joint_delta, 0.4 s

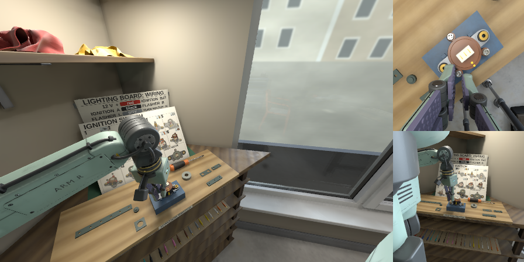R joints -59 103 57 133 -115 -97 -47, 547 -79 103, 14 -10 -98, -55 -83 0, 9. Torso joints 586. Base. Camera 236 -44 485, 77 -43 -47, -48 -87 0

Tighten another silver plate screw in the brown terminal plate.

R489493505487485511678504 B500500500
